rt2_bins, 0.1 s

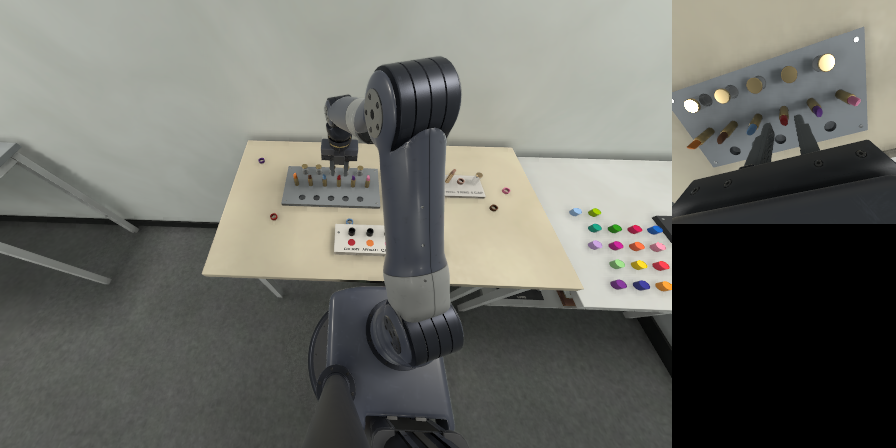R 550 166 85, 0 0 -100, 0 -100 0, 32. Base. Camera 8 157 664, 50 2 -87, 4 -100 0

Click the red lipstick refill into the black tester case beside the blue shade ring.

0 128 128 118 128 128 128 182 128 128 128
